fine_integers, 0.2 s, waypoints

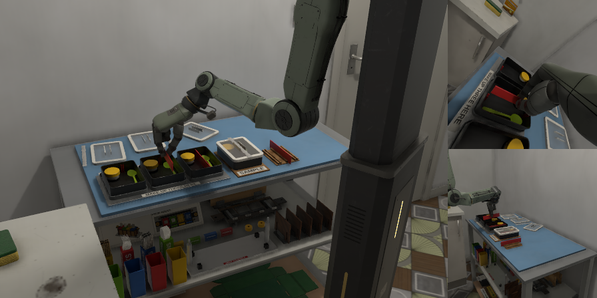R 555 67 926, 14 4 -99, 56 82 12, 0, tips 19 47 148, 22 64 150, 8 54 76, -14 51 67. Base. Camera -414 986 1599, 55 -70 -45, -78 -62 1
55501,6699,92573,9001,28784,1280,0,1930,4739,14807,2212,6439,14993,795,5387,7564,-1389,5113,6727,0,0,0

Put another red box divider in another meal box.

55484,6695,92567,9004,28760,1323,0,2044,5539,14544,2313,5623,14703,794,5341,7622,-1389,5211,6728,4,0,0
